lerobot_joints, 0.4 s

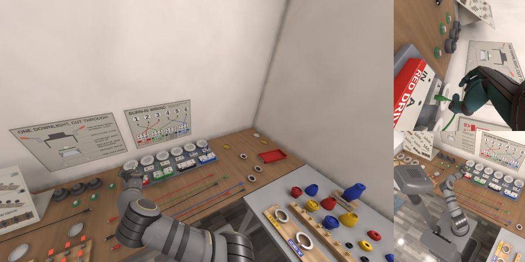R joints -57 66 -44 79 -18 -21 5, 655 284 96, 71 -22 -67, 45 88 18, 11, tips 14 23 90, 14 56 91, 6 37 59. Torso joints 567. Base. Camera 20 123 757, 75 -34 -57, -42 -91 0
{"j1.pos": -57.1, "j2.pos": 66.4, "j3.pos": -44.0, "j4.pos": 79.0, "j5.pos": -17.6, "j6.pos": -21.1, "j7.pos": 4.7, "grip.pos": 14, "thumb_x.pos": 13.9, "thumb_y.pos": 22.8, "thumb_z.pos": 90.0, "index_x.pos": 14.4, "index_y.pos": 56.2, "index_z.pos": 91.4, "middle_x.pos": 5.6, "middle_y.pos": 36.8, "middle_z.pos": 59.0, "t1.pos": 567.3, "forward.pos": 0.0, "left.pos": 0.0, "turn_left.pos": 0.0}

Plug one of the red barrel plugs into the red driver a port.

{"j1.pos": -56.6, "j2.pos": 53.0, "j3.pos": -33.9, "j4.pos": 86.1, "j5.pos": -18.1, "j6.pos": -11.8, "j7.pos": 13.9, "grip.pos": 14, "thumb_x.pos": 14.0, "thumb_y.pos": 22.9, "thumb_z.pos": 90.8, "index_x.pos": 14.2, "index_y.pos": 56.2, "index_z.pos": 90.7, "middle_x.pos": 5.6, "middle_y.pos": 36.9, "middle_z.pos": 62.3, "t1.pos": 567.3, "forward.pos": 0.0, "left.pos": 0.0, "turn_left.pos": 0.0}
